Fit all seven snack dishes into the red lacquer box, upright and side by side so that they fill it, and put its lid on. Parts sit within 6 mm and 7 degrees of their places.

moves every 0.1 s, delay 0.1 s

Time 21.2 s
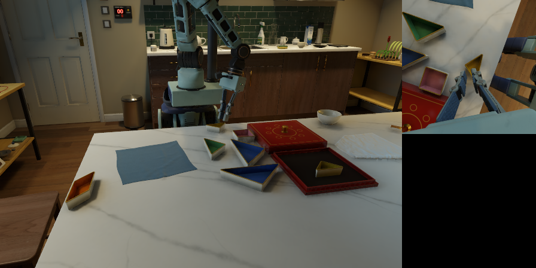C523 R524598534477596486428493569017e482466539

R501500500501487500500
R501501500501492500500
hold
R501500500500497500500
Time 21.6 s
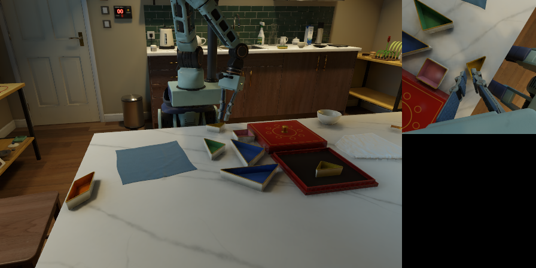C523 R524598534479596483418492556017e480466539

R501500499500496500500
R501500499
hold
hold
hold
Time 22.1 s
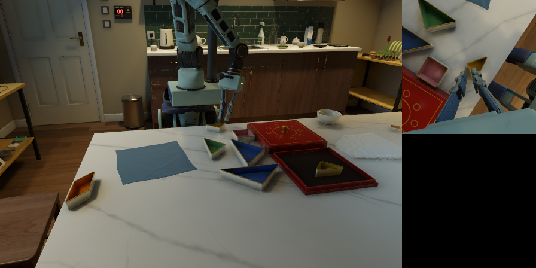C523 R525598534480596482416492553017e480466538

R500503499501499501500
hold
R500502499500499500500
hold
